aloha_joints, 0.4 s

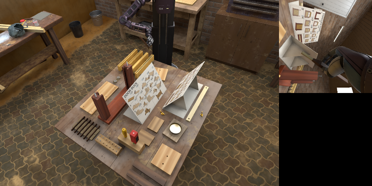R joints 32 54 -84 128 -54 -72 42, 454 -154 257, 83 -45 -34, 55 73 39, 8, tips 8 31 102, 21 49 104, 1 52 105, -8 34 48, -16 30 49. Torso joints 810. Base. Camera 1834 -57 1232, -63 -10 -77, -7 99 -8
[0.561, 0.938, -1.461, 2.226, -0.935, -1.259, 0.727, 0.09, 0.008, 0.031, 0.102, 0.021, 0.049, 0.104, 0.001, 0.052, 0.105, -0.008, 0.034, 0.048, -0.016, 0.030, 0.049, 0.810, 0.000, 0.000, 0.000]

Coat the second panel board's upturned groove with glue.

[0.510, 0.944, -1.422, 2.238, -0.849, -1.226, 0.697, 0.00, 0.015, 0.060, 0.086, 0.017, 0.034, 0.097, 0.004, 0.036, 0.096, -0.008, 0.034, 0.048, -0.016, 0.031, 0.048, 0.811, 0.000, 0.000, 0.000]
